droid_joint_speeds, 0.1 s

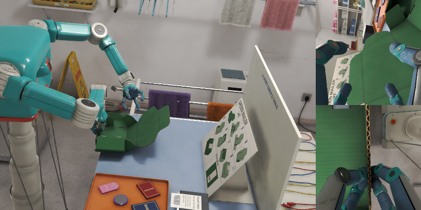R joints 71 25 -83 100 71 -81 -41, 370 -40 47, 1 -1 -100, -66 75 -1, 1, tips 0 -6 122, 8 0 122, 0 8 123, -7 0 122. L joints 77 44 -113 77 -133 -46 -89, 532 75 149, 18 -97 -15, -83 -7 -55, 78, tips 0 46 123, 46 0 123, 0 -46 124, -45 0 123. Torso joints 560. Base. Camera 481 -1591 1087, 9 87 -49, 99 -5 9

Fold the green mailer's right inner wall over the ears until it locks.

[0.00, -0.02, 0.02, -0.09, 0.08, -0.01, -0.09, 1.00, 0.000, 0.000, 0.000, 0.000, 0.000, 0.000, 0.000, 0.000, 0.000, 0.000, 0.000, 0.000, -0.06, -0.08, 0.05, -0.01, 0.02, 0.10, -0.13, 0.38, 0.000, 0.000, 0.000, 0.000, 0.000, 0.000, 0.000, 0.000, 0.000, 0.000, 0.000, 0.000, 0.000, 0.000, 0.000, 0.00]
